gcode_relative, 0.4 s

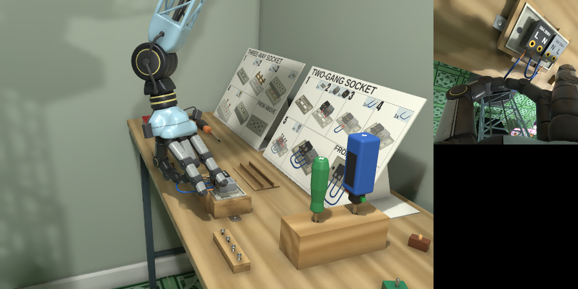R 458 13 55, 1 -23 -97, -7 -97 23, 0, tips 0 -12 157, 30 110 169, 0 7 160, -30 110 168. Camera -110 -606 459, 70 62 -35, 66 -75 0

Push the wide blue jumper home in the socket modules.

G91 G1 X6.3 Y6.2 Z0.7
